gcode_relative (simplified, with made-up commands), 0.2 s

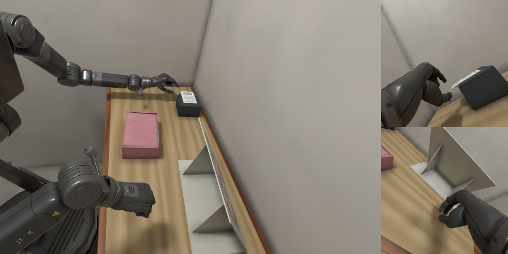R 539 -149 143, 7 3 -100, 90 43 8, 5, tips 15 37 125, 24 57 125, 6 57 126, -10 40 66, -21 40 60. L 547 581 105, 84 21 -50, -48 -12 -87, 17, tips 15 -24 124, 15 -69 126, 6 -43 74, -10 -40 66, -21 -39 60. Base. Camera 604 -432 716, 6 76 -65, 98 8 19

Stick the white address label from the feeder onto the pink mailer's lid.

T1 G91 G1 X0.0 Y0.0 Z0.0 A0.0 B0.0 C0.0 S5.2
T2 G91 G1 X12.1 Y2.0 Z-9.2
